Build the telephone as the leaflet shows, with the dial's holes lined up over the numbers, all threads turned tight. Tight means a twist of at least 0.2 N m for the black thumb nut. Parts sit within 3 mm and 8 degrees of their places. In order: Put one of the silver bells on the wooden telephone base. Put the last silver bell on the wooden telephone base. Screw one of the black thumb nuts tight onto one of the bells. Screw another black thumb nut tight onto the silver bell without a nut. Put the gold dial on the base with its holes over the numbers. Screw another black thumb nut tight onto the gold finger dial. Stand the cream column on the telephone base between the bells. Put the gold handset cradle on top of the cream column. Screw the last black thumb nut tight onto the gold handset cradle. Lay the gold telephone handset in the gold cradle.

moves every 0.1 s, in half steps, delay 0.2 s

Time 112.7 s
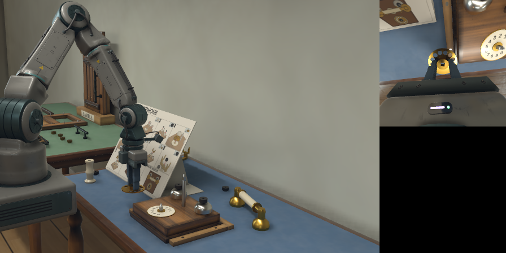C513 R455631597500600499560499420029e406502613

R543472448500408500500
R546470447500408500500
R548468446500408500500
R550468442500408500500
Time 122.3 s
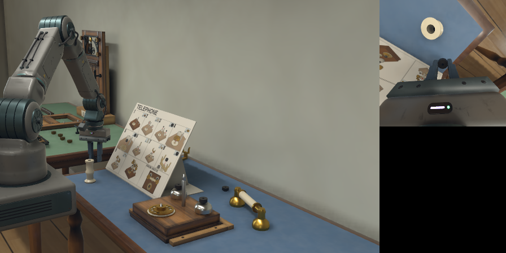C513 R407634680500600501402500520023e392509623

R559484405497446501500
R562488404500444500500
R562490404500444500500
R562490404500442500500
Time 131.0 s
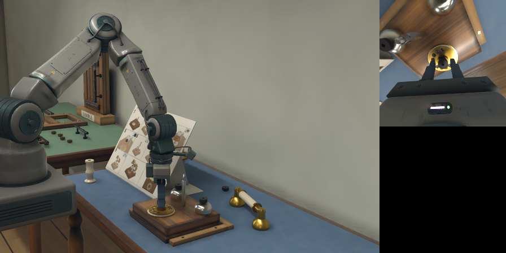C513 R478634570500600500518500402037e432510606

R500500500500382500500
R500500500500382500500
R500500500500382500500e510478457
R500500500500382500500
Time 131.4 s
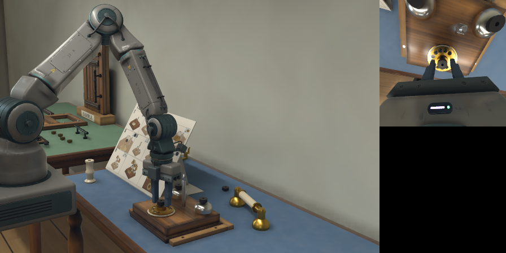C513 R479634570500600500586499450037e435504597

R500500500500382500500
R500498500500382500500
R500500500500382500500
R500500500500382500500
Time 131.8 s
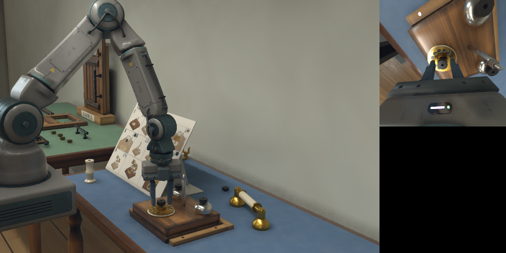C513 R479634570501600500594499533037e437500588

R500500500500382500500
R500500500500382500500
R500500500499382502500
R500500500499382502500
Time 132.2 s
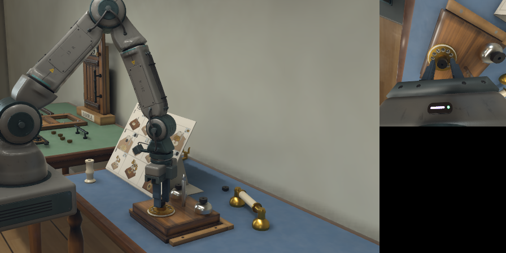C513 R479634570502600501536499593037e440496577

R500500500500382500500
R498500499500382500500
R500500500500382500500e508496469
R500500500500382500500
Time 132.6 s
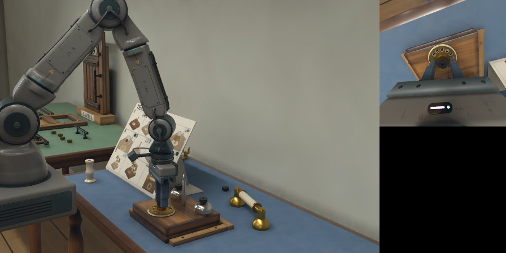C513 R479634570501600501452500587037e442495568

R500500500500382500500
R498500499500382500500
R500500500500384500500
R500500500500384500500
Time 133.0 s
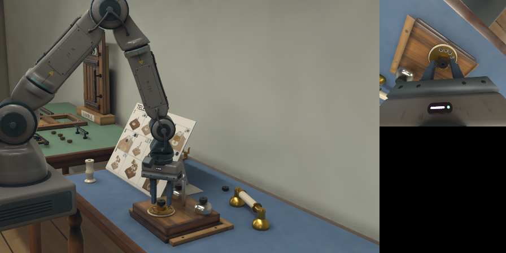C513 R479633570500600501402500519037e444495561

R500500500500382500500
R500500500500382500500
R500500500500382500500
R501498498500388500500e506504466
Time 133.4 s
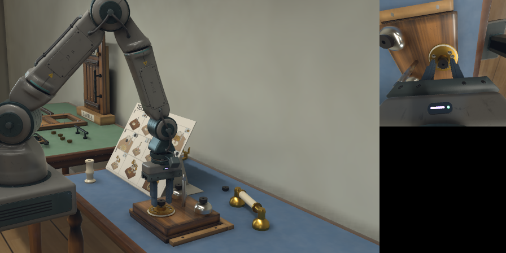C513 R479633570500600500421501438037e446495553

R501500498500410500500
R498500499500438500476
R499500502500470500500
R500500500
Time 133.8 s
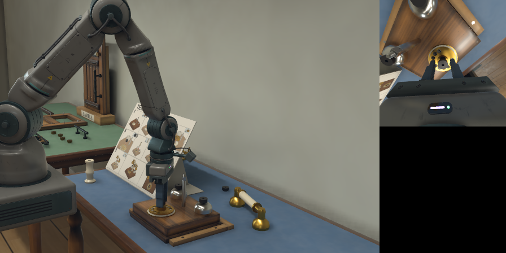C513 R479633570501600500488500401037e447496546

R500500500500500500500
R500500500500504500500
R500500500500528500500
R500500500500560500500
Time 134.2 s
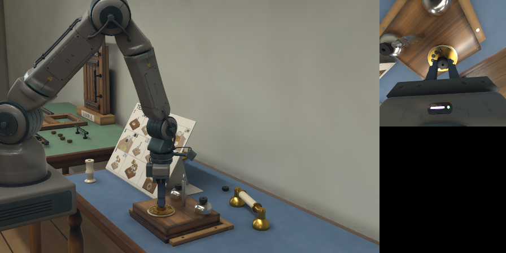C513 R479633570501600500502500400024e447497545

R499500502500588500500
R499500502500608500500
R499500502500616500500
R499500502500618500500
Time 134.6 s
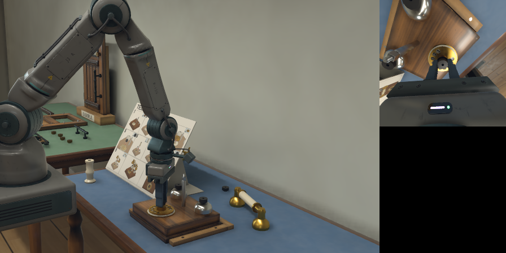C513 R479633570500600500464500407024e447496548

R499500502500618500500
R501500503500620500500
R501500503500618500500
R501500503500618500500
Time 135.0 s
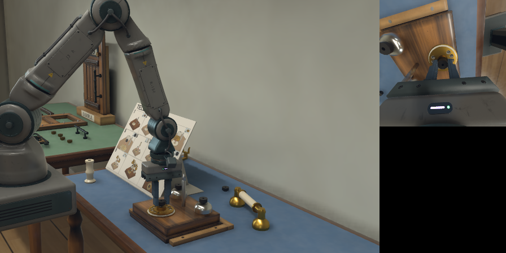C513 R479633570500600500406500466024e445495556

R501500503500618500500e488500543
R501500503500618500500
R501500503500618500500
R501500503501618498500
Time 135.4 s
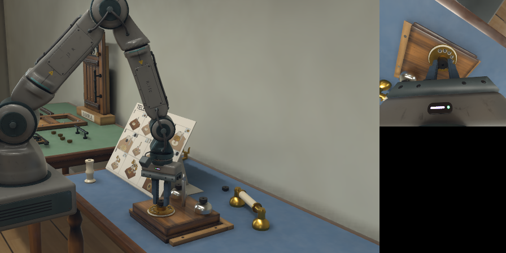C513 R479633570500600501413500550024e443495564

R502500501500618500500
R502500501500618500500
R502500501500618500500
R502500501500618500500
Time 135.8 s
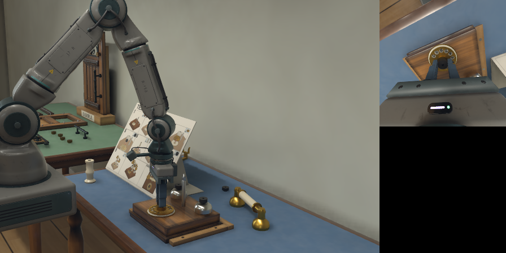C513 R479634570500600501481499598024e441495572

R502500501500620500500
R502500501500620500500e486514555
R502500501498618499500
R502500501498618499500
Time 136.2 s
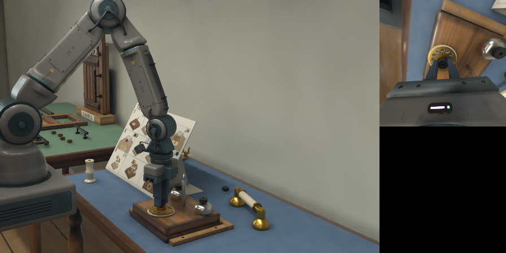C513 R478634570501600501563499578024e439497581

R502500501500618500500
R502500501500618500500
R502500501500618500500
R500498500500618500500
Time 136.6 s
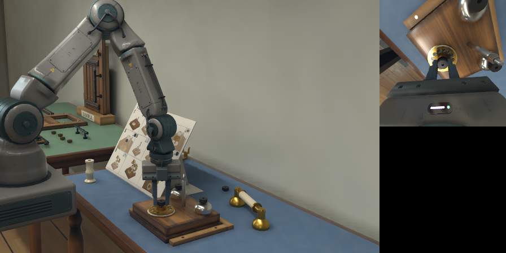C513 R478634570501600500600499502024e436501592

R500498500500618500500
R500498500500618500500
R500498500498618499500e487532546
R500498500498614499500
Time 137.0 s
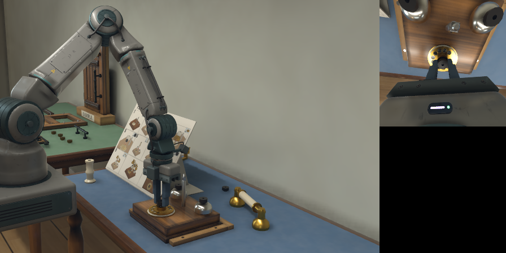C513 R478634570500600500566500425024e434506601

R500498500500590500500
R500498500500562500500
R500498500500532500500
hold
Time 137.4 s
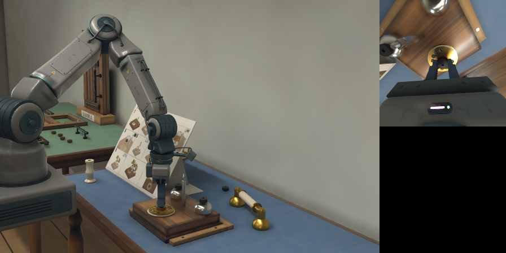C513 R478634570500600500494500400024e432512609

hold
R500498500500500500513
hold
hold
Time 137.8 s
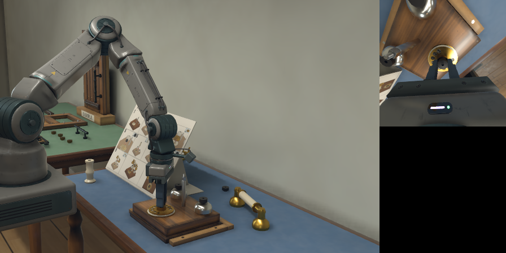C513 R478634570500600500480500402024e432513610

hold
R500500500500494500500
R500500500500470500500
R500500500500442500500e502490488
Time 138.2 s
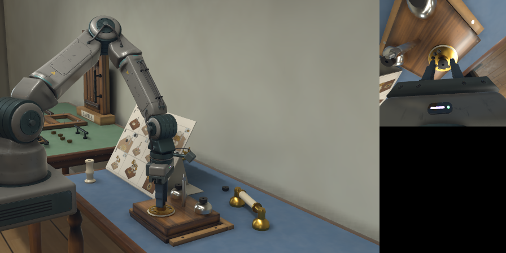C513 R478634570500600500480500402037e431513610

R500500500500414500500
R498500499500394500500
R501500498500384500500
R501500498500380500500
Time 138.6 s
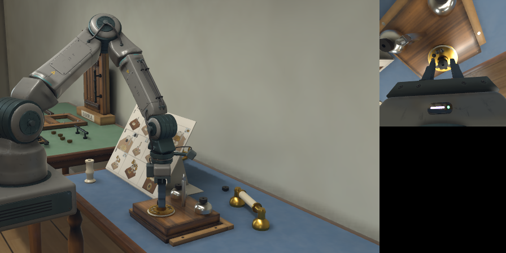C513 R478634570500600500518500402037e432511607

R500500500500380500500
R500500500500382500500
R500500500500382500500e511478459
R500498500500382500500
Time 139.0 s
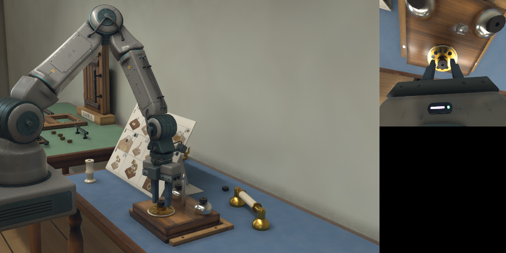C513 R479634570501600500587499450037e435504598

R499498502500382500500
R500500500500382500500
R500500500500382500500
R500500500500382500500
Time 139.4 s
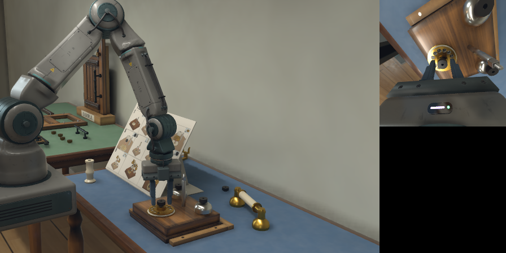C513 R479634570501600500594499533037e437500588

R500500500500382500500
R500500500500382500500
R500500500499382502500
R500500500500382500500
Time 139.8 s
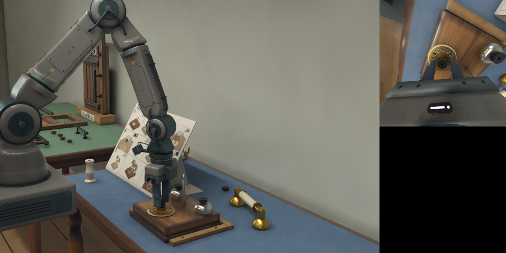C513 R479634570501600501536499593037e440497578

R500500500500382500500
R498498499500382500500
R500498500500382500500
R500500500500382500500
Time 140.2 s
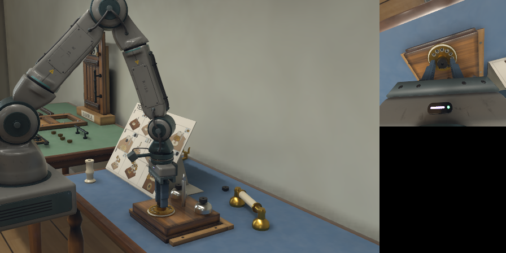C513 R479634570501600501452499588037e442495569

R500500500500382500500e508500473
R500500500500382500500
R500500500500382500500
R499502497500384500500
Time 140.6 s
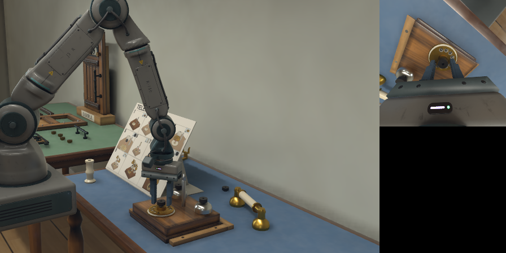C513 R479633570500600501402500520037e444495561

R501500498500384500500
R499500502500382500500
R500500500500382500500
R498500499500386500500
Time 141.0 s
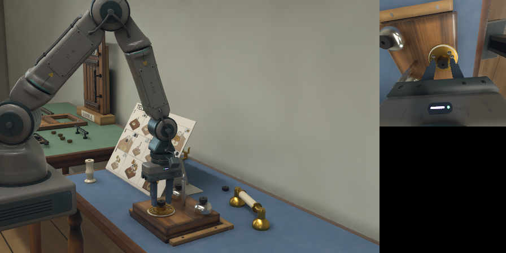C513 R479633570500600500421500438037e446495554

R500500500501410498500
R500500500500440500477
R500500500500470500500
hold
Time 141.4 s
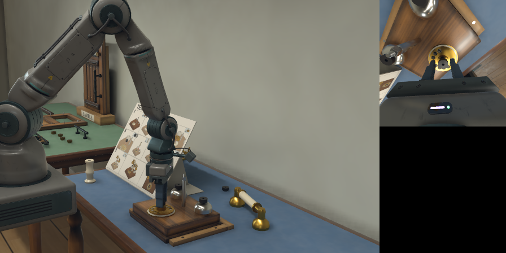C513 R479633570501600500489500401037e447496546

hold
R500500500500506500500
R500500500500530500500
R500500500500558500500
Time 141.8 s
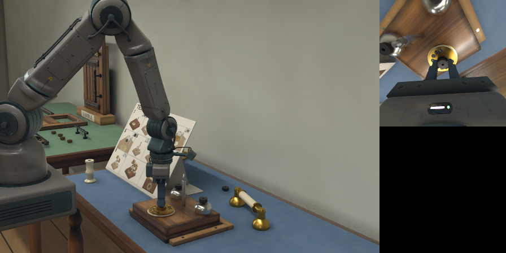C513 R479633570501600500502500400025e447497545

R500500500500588500500
R499500502500608500500
R499500502500616500500
R499500502500618500500e490496543
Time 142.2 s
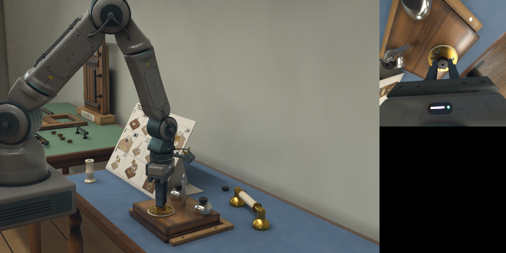C513 R479633570500600500464500407025e447496549

R501500503500618500500
R501500503500618500500
R501500503501618498500
R501500503500618500500
